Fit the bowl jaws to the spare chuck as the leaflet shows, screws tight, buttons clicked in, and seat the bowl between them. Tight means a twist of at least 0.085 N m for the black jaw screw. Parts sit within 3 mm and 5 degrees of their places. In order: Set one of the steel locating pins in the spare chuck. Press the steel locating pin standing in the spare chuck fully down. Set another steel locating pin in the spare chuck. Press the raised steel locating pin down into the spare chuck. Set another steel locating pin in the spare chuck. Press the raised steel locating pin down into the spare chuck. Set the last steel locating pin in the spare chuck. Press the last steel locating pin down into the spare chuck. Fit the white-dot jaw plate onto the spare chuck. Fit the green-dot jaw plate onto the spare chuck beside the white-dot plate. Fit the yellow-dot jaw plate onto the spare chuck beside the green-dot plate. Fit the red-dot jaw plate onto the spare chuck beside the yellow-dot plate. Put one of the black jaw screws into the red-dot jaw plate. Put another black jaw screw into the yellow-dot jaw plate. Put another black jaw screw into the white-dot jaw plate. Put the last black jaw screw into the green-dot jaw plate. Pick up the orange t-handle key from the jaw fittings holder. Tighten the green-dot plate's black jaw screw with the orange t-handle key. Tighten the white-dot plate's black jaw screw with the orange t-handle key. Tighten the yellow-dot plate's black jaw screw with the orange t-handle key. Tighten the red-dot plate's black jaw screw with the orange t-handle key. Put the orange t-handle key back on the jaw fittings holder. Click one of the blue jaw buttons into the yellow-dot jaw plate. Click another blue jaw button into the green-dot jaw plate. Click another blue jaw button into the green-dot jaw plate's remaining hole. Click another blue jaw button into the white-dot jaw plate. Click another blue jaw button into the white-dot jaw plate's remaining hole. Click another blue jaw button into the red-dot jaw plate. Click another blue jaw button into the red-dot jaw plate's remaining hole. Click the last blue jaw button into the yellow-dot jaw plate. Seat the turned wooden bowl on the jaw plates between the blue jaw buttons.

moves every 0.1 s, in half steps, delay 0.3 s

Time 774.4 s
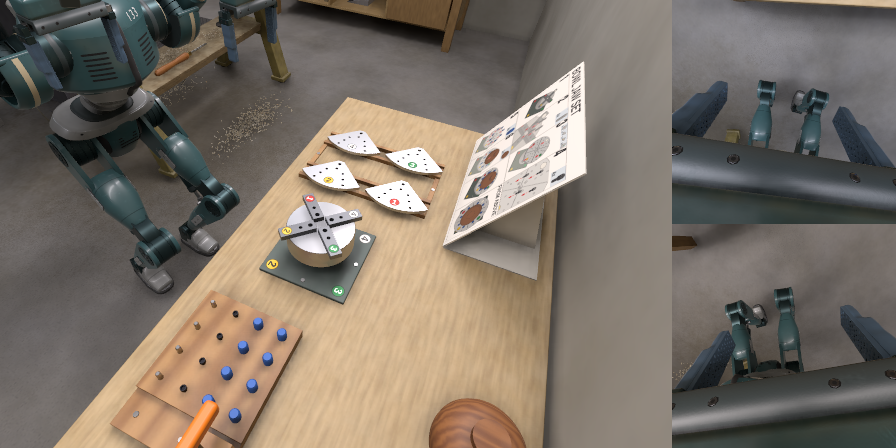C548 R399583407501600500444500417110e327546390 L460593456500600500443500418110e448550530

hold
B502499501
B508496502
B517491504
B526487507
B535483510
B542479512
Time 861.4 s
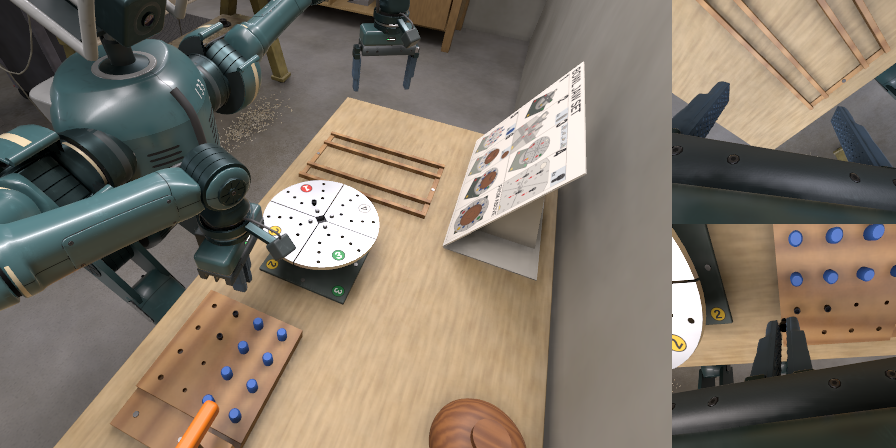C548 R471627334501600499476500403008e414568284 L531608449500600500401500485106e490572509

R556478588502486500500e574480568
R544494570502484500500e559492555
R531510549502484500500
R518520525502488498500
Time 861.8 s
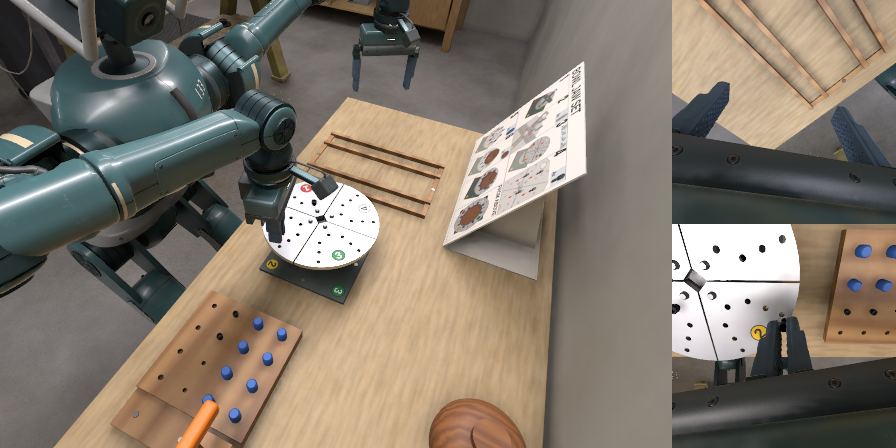C548 R483621353501600499484499401008e433560297 L531608449500600500401500485106e490572509

R506522507
R500516498500500500500
R500504498
R500500500
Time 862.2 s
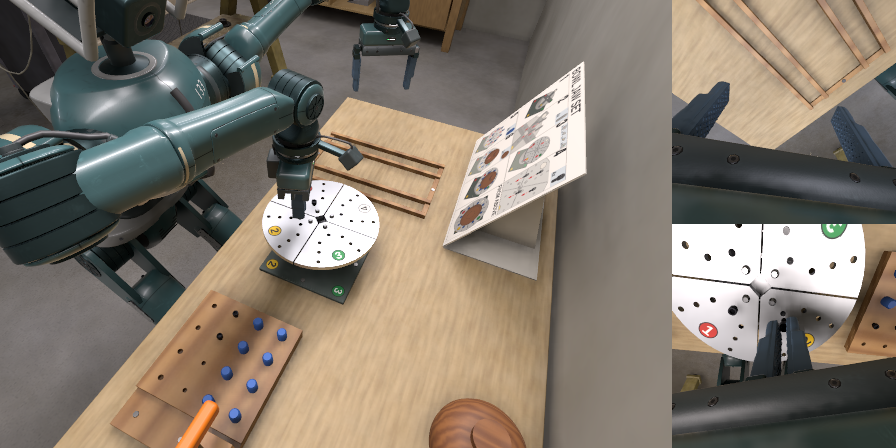C548 R490622365501600501495501400008e443560305 L531608449500600500401500485106e490572509

hold
hold
R500502500
R500506498
R500510498
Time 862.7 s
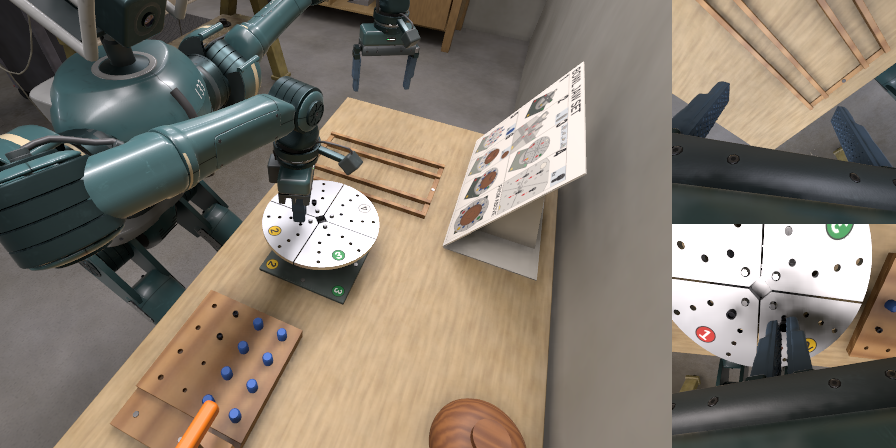C548 R490624365501600501495501400008e443561305 L531608449500600500401500485106e490572509

R500512500
R500512500
R498512500
R500510500
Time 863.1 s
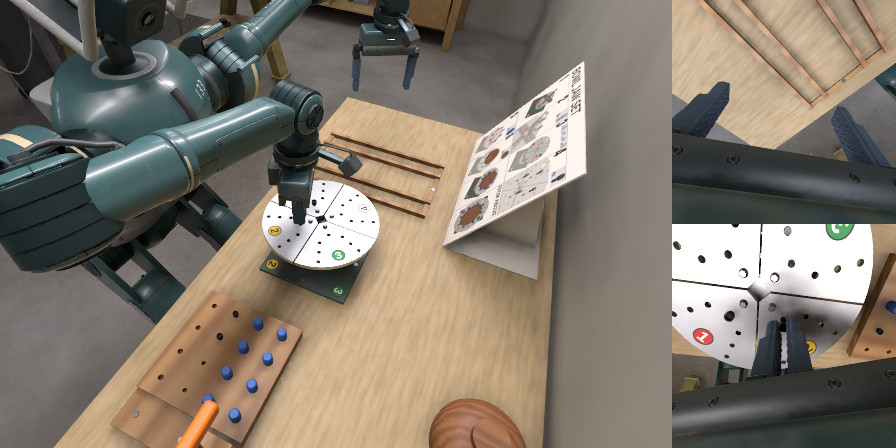C548 R490625365501600501495501400008e443561305 L531608449500600500401500485106e490572509

R500508500
hold
hold
R500500500
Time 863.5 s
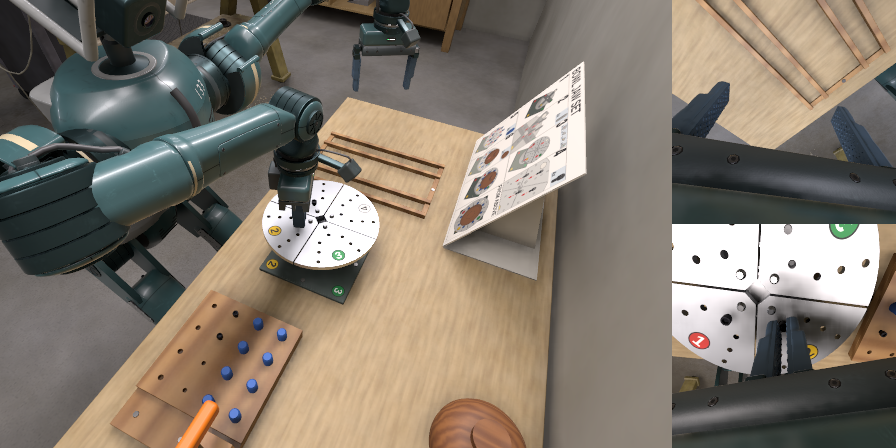C548 R489627365501600501495501400008e444562305 L531608449500600500401500485106e490572509

hold
hold
hold
R500500500500500500511
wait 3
R500494500
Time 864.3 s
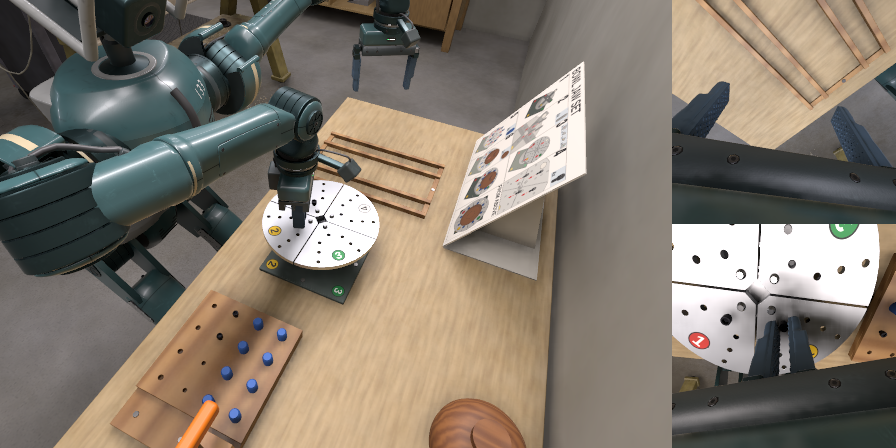C548 R489627365501600501495501400015e444562305 L531608449500600500401500485106e490572509

R500478500
R497466495500502500500
R488468480500510500500
R473484459500516500500
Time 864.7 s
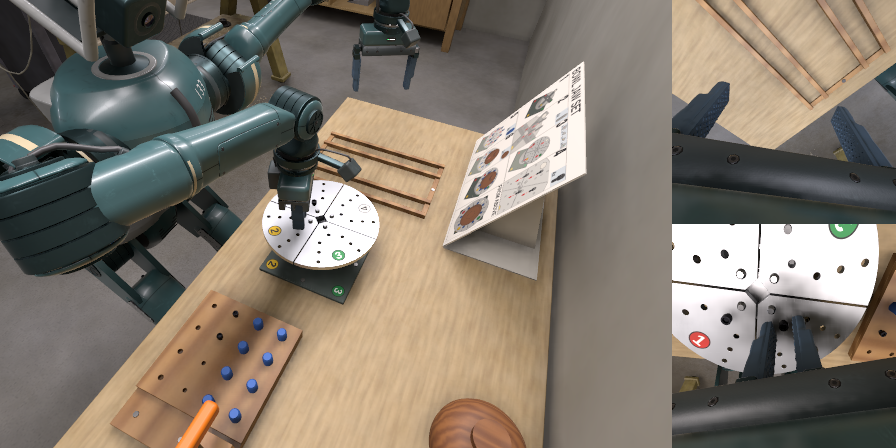C548 R489626365501600501495501400018e444562305 L531608449500600500401500485106e490572509

R455506432500518500500e440502447
R445522414500518500500e425514434
R440530409500516500500e416526432
R440536411498514500500e415536436
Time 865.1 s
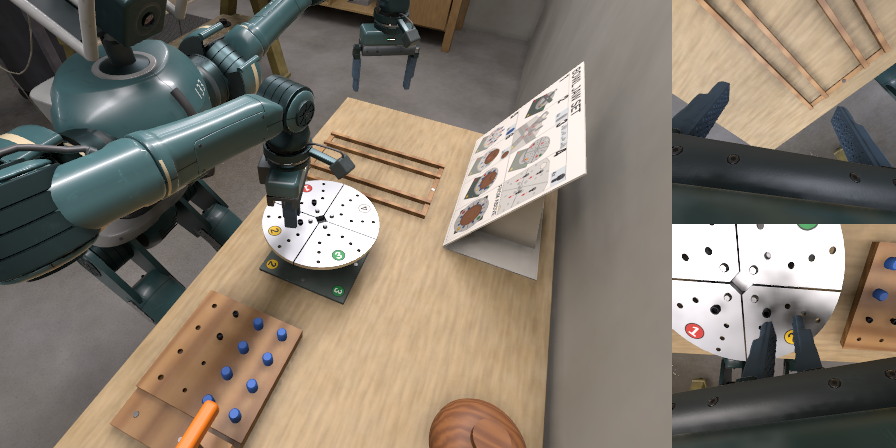C548 R486621359501600500487501401018e439560301 L531608449500600500401500485106e490572509

R440540411498512500500e412542441
R441542412500514500500e409548448
R442546412500514500500e406554454
R448550421498516500500e417556465
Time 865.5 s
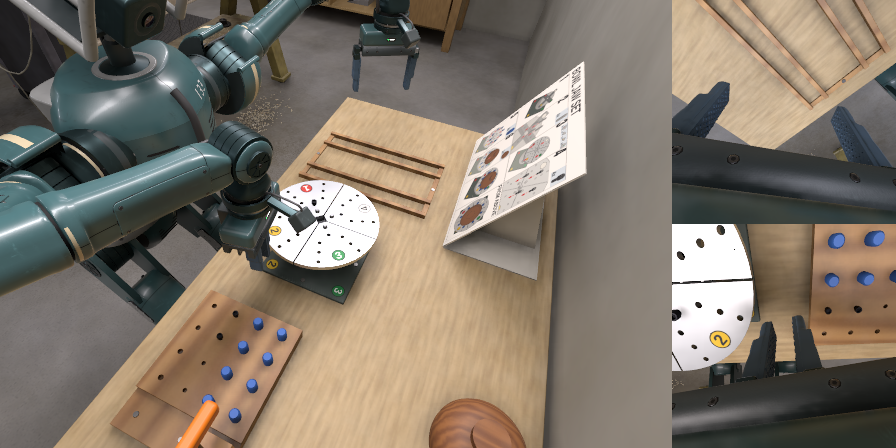C548 R474628340502600500476500403018e422565288 L531608449500600500401500485106e490572509

R458554435498518500500e433552475
R470556455498518502500e456540485
R485552479
R497538495
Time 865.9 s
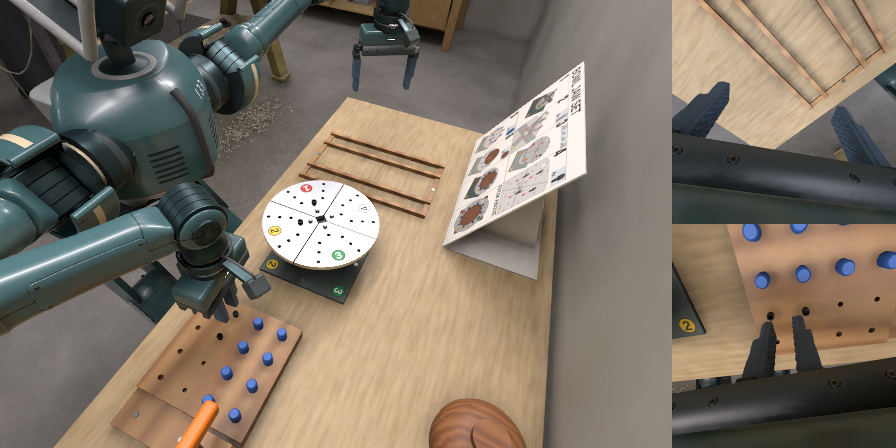C548 R462639321502600500464500407018e399579277 L531608449500600500401500485106e490572509

R500518500
hold
hold
R500500500500500500481
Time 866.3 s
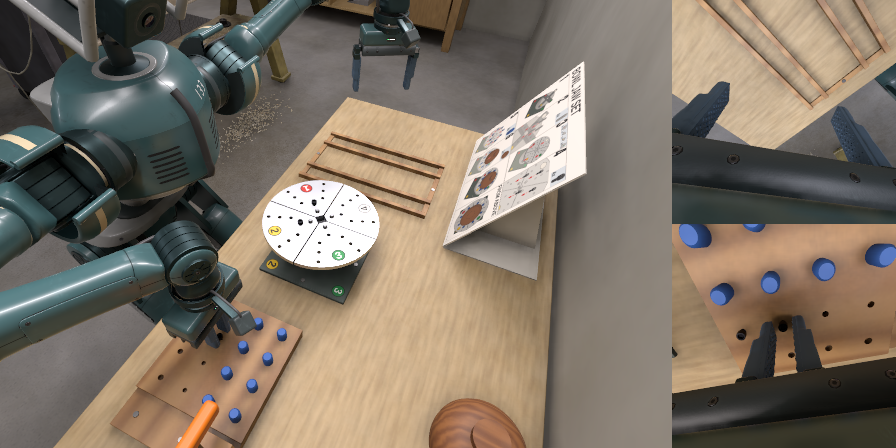C548 R460647318501600499460500408018e397583276 L531608449500600500401500485106e490572509

hold
hold
hold
R500500500
hold
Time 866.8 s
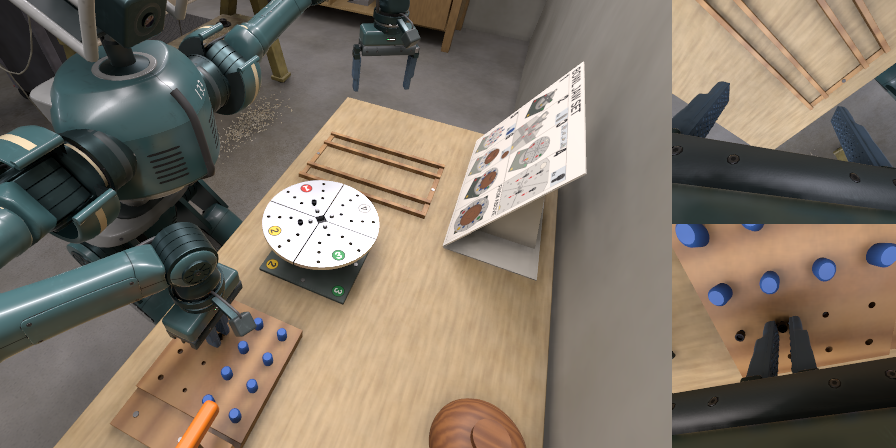C548 R460647318501600499460500408009e397583275 L531608449500600500401500485106e490572509

R500494500
R502478500
R507458505500498498500
R516442517500492500500
R530436535500486500500
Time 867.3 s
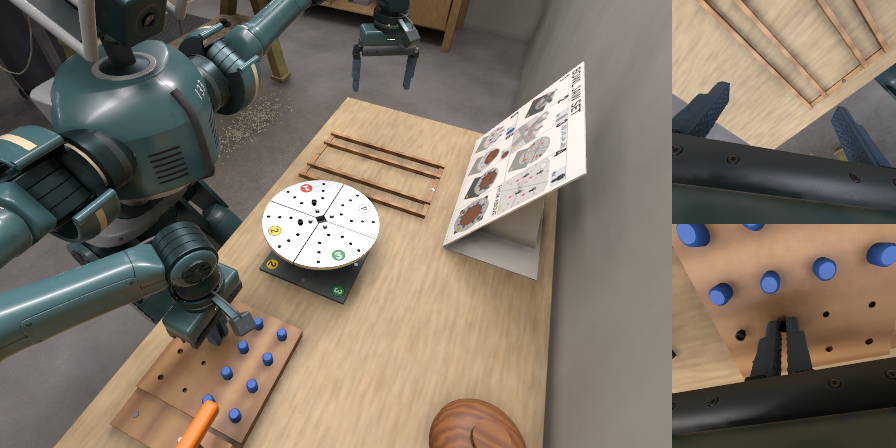C548 R460647318501600499460500408008e397583276 L531608449500600500401500485106e490572509

R548438551500486500500e565442525
R558444563500488500500e581440536
R566452570502488500500e587446543
R567460574502488500500e586456547
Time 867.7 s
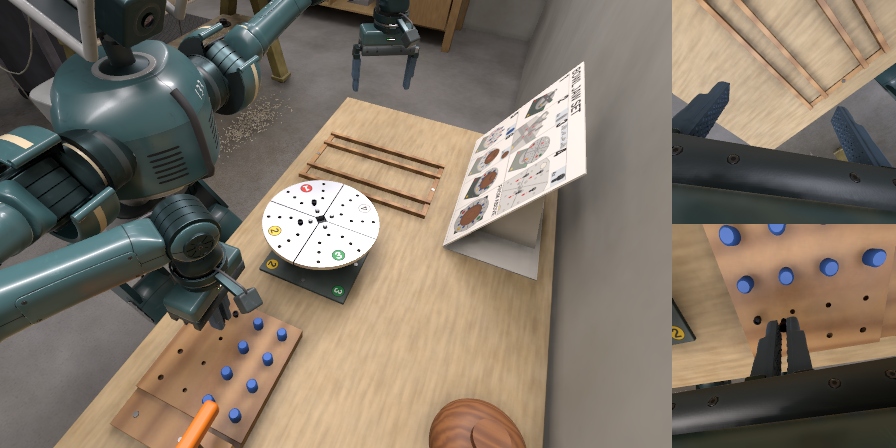C548 R463636322502600499465500406008e401578277 L530608449500600500401500485106e490572509

R569464573502490500500e585462552
R569468573500492500500e584470558
R571472575500490500500e580476561
R571478575500490500500e577482565
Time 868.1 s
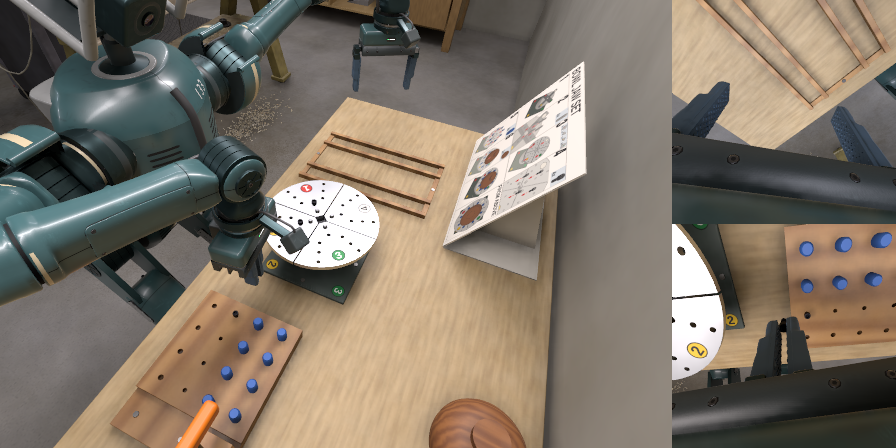C548 R476626336501600500473500404008e419566286 L531608449500600500401500485106e490572509

R572480577502490500500e574488568
R572484577502488498500e570494571
R572490577500486498500e569500575
R564500570500486500500e562508571
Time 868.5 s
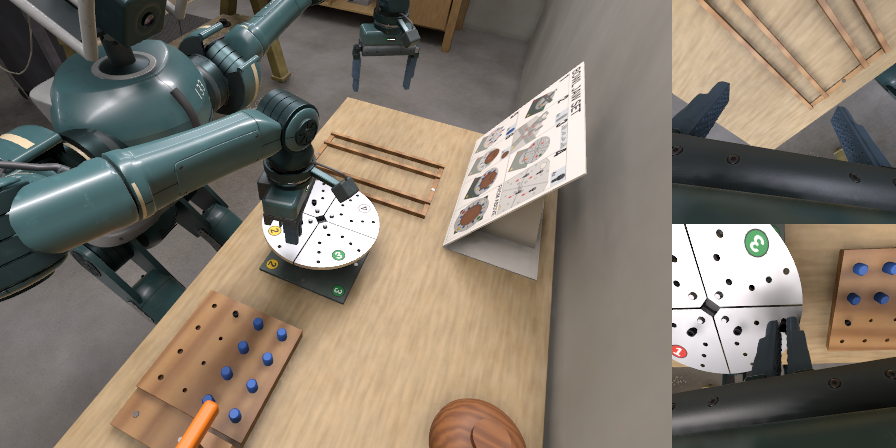C548 R490620352501600500480500402008e436561299 L531608449500600500401500485106e490572509

R548514553500486500500
R531524532502486500500
R515528513
R505522503
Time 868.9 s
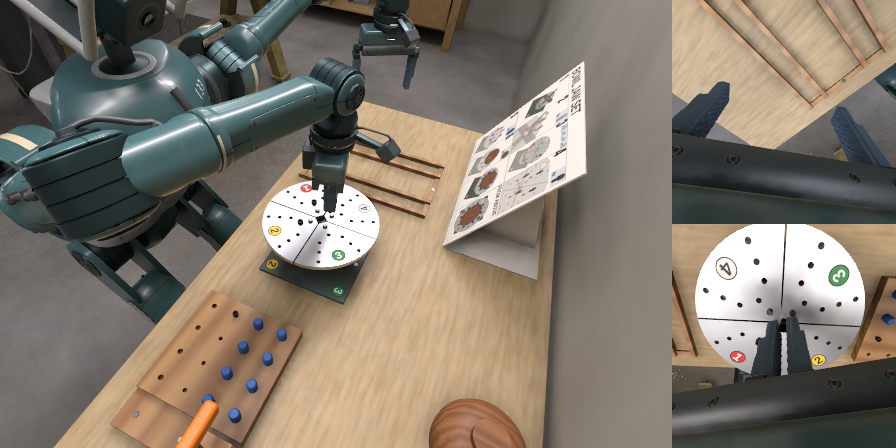C548 R504618368500600500489500401008e450561314 L531608449500600500401500485106e490572509

R500512498500500498500
hold
hold
hold
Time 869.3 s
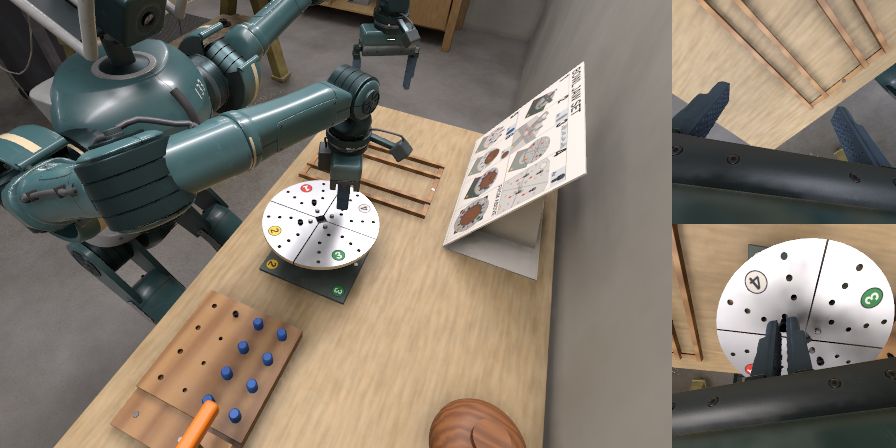C548 R508623372500600501495501400008e455564318 L531608449500600500401500485106e490572509

R500504500
R498510500
R498514500
R500514500
R500512500
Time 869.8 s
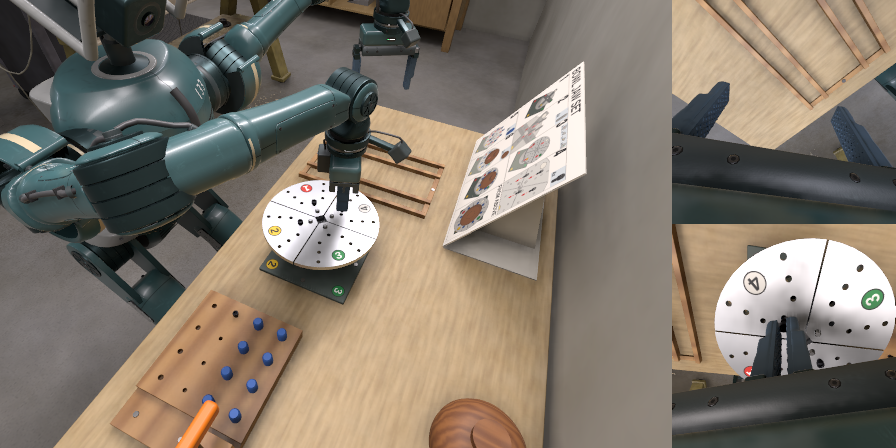C548 R508623372501600501495501400008e455564318 L531608449500600500401500485106e490572509

R500512500
R500510500
R500508500
hold
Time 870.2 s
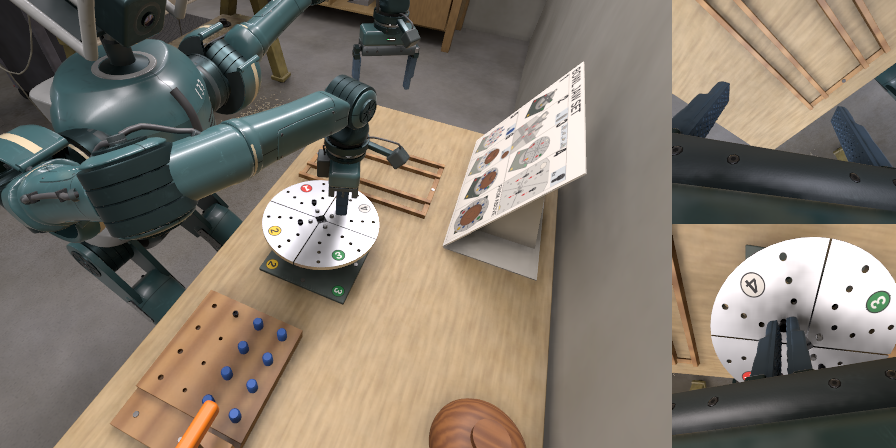C548 R508626372501600501495501400008e455565317 L531608449500600500401500485106e490572509

hold
R500500500
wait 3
R500500500500500500511
hold
hold
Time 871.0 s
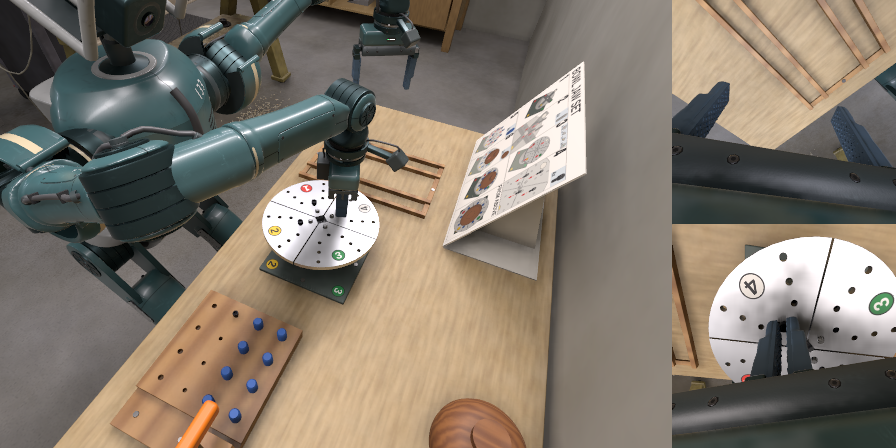C548 R508627372501600501495501400007e456566317 L531608449500600500401500485106e490572509

hold
R500494500
R500478500
R495464495500502500500
